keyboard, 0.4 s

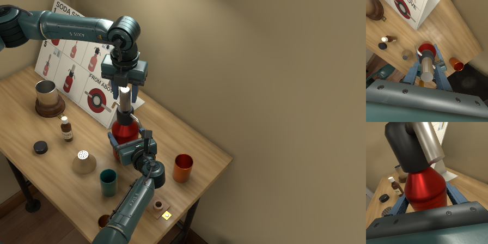R -78 844 659, -48 22 85, 87 1 49, 83. L -76 677 655, 0 100 1, 99 0 -15, 41. Base. Camera 1792, 10 76 65, 99 -13 0

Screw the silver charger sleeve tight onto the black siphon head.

R> x11 L> x22
